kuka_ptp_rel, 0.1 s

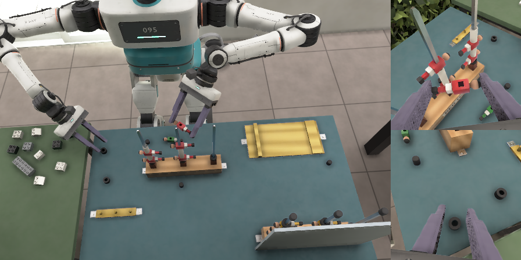R joints 103 80 -126 119 -76 35 -38, 420 -238 763, 28 55 -79, 89 -46 0, 37. L joints 107 62 -99 139 -112 54 48, 440 103 929, 54 -44 -71, -63 -78 0, 82. Torso joints 250. Base. Camera 943 182 1835, -47 -3 -88, 1 100 -4

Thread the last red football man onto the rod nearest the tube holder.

R: PTP_REL {A1 0.03, A2 0.00, A3 0.00, A4 0.06, A5 -0.10, A6 0.01, A7 0.12}
L: PTP_REL {A1 2.02, A2 -5.46, A3 2.13, A4 -1.18, A5 0.75, A6 5.27, A7 7.40}
L: GRIP(71.9)
